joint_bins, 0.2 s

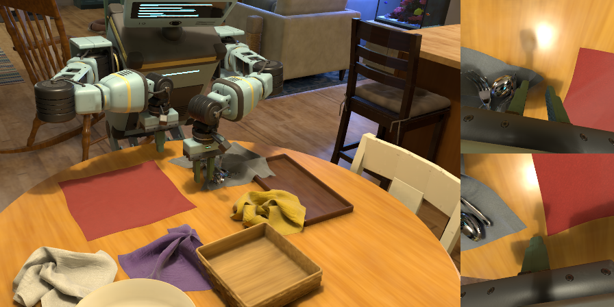R joints 128 36 -94 142 90 -87 106, 318 -120 44, 1 0 -100, 0 -100 0, 0. L joints 127 -2 -95 71 94 -86 73, 533 -76 42, 0 0 -100, -1 -100 0, 30. Torso joints 289. Base. Camera 1532 -611 717, -75 47 -47, 51 86 5

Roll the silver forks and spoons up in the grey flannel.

128 128 128 128 128 128 128 70 128 128 128 128 128 128 128 70 128 128 128 128
